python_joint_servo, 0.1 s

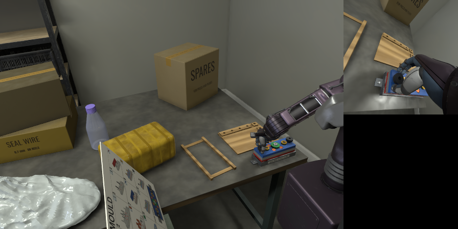R joints 122 27 -125 127 66 -73 118, 457 -71 74, 0 0 -100, 96 -26 0, 35, tips 13 15 104, 20 63 106, 5 63 105, -8 34 55, -18 33 48. Torso joints 480. Base. Camera -256 405 741, 84 -14 -52, -20 -98 -7
arm.servo_j([2.132, 0.477, -2.176, 2.214, 1.156, -1.272, 2.061])
arm.gripper.move(0.035)
arm.move_thumb(0.013, 0.015, 0.104)
arm.move_index(0.020, 0.063, 0.106)
arm.move_middle(0.005, 0.063, 0.105)
arm.move_ring(-0.008, 0.034, 0.055)
arm.move_little(-0.018, 0.033, 0.048)
torso.move(0.480)
base.move(0.000, 0.000, 0.000)

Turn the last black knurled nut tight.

arm.servo_j([2.152, 0.571, -2.206, 2.247, 1.071, -1.109, 1.818])
arm.move_thumb(0.012, 0.015, 0.105)
arm.move_index(0.021, 0.063, 0.106)
arm.move_little(-0.017, 0.033, 0.050)
torso.move(0.479)
